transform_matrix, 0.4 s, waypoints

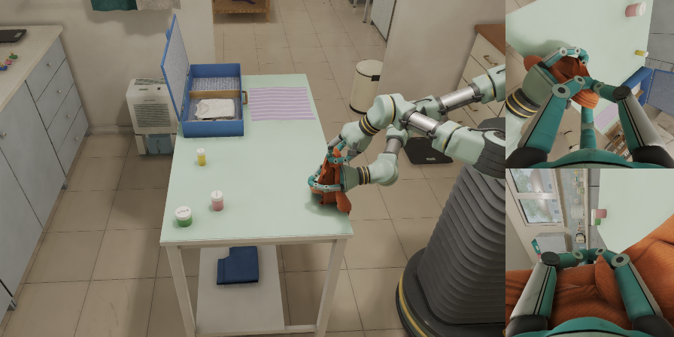R 761 -1 948, 99 4 -11, -11 50 -86, 0, tips 0 -9 143, 5 0 144, -5 0 144. L 709 1 1060, 50 -21 -84, 86 17 47, 0, tips 0 7 147, 8 3 147, -2 -8 148. Base. Camera 985 952 1855, -2 -75 -66, -100 4 -1
right matrix: -0.023 -0.112 0.993 0.761 -0.868 0.495 0.036 -0.001 -0.496 -0.862 -0.108 0.948; gripper: 0.000; thumb: 0.000 -0.009 0.143; index: 0.005 0.000 0.144; middle: -0.005 0.000 0.144
left matrix: -0.043 0.865 0.501 0.709 0.962 0.171 -0.214 0.001 -0.271 0.472 -0.839 1.060; gripper: 0.000; thumb: 0.000 0.007 0.147; index: 0.008 0.003 0.147; middle: -0.002 -0.008 0.148
base: 0.000 0.000 0.000

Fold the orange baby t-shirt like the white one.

right matrix: -0.040 -0.095 0.995 0.738 -0.865 0.501 0.013 0.002 -0.499 -0.860 -0.102 0.949; gripper: 0.035; thumb: 0.000 0.013 0.128; index: -0.027 -0.016 0.113; middle: 0.027 -0.016 0.113
left matrix: -0.090 0.856 0.508 0.709 0.958 0.213 -0.189 0.002 -0.271 0.470 -0.840 1.060; gripper: 0.051; thumb: 0.000 -0.025 0.123; index: -0.031 0.018 0.110; middle: 0.034 0.020 0.107
base: 0.000 0.000 -0.001
